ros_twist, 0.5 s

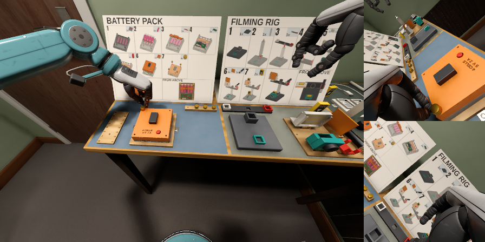R 478 -332 217, 0 0 -100, 100 0 0, 16, tips 15 25 125, 15 69 126, 6 43 74. L 594 67 55, 2 -2 -100, 11 99 -2, 0, tips 9 -46 120, 17 -49 125, 7 -45 62. Base. Head -9 49. Camera 251 -13 340, 65 -10 -75, -16 -99 0

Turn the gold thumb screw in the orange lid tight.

right_twist: {linear: {x: 0.000, y: 0.000, z: 0.000}, angular: {x: 0.00, y: 0.00, z: 0.00}}
right_gripper: {position: 0.017}
right_thumb: {thumb_x: 0.000, thumb_y: 0.000, thumb_z: 0.000}
right_index: {index_x: 0.000, index_y: 0.000, index_z: 0.000}
right_middle: {middle_x: 0.000, middle_y: 0.000, middle_z: 0.000}
left_twist: {linear: {x: 0.004, y: -0.005, z: 0.002}, angular: {x: 0.00, y: 0.00, z: 0.00}}
left_gripper: {position: 0.000}
left_thumb: {thumb_x: -0.006, thumb_y: 0.053, thumb_z: 0.022}
left_index: {index_x: -0.006, index_y: -0.054, index_z: 0.031}
left_middle: {middle_x: 0.000, middle_y: 0.000, middle_z: -0.001}
cmd_vel: {linear: {x: 0.001, y: 0.000}, angular: {z: 0.000}}
head: {pan: 0.00, tilt: 0.00}
